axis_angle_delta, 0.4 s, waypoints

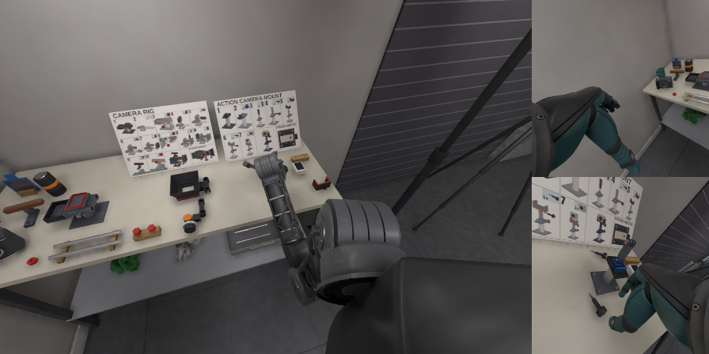R 173 -658 933, 6 -2 -100, -42 -91 0, 26, tips 15 18 124, 15 76 125, 6 43 74, -10 40 66. L 632 81 1276, 13 -15 -98, -99 5 -14, 96, tips 15 12 123, 21 -106 124, 4 -106 125, -13 -107 122. Base. Head -86 46. Camera 166 -80 1570, 5 -69 -72, -100 -7 0

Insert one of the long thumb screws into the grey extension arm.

right position: 0.1 1.0 -4.1; rotation: -0.10 -0.12 -0.99 29.8; gripper: 2.6; thumb: 0.0 0.0 0.0; index: 0.0 -0.1 0.0; middle: 0.0 0.0 0.0; ring: 0.0 0.1 0.0
left position: 0.0 0.0 0.0
base: 0.0 0.0 0.0
head: 0.2 0.0
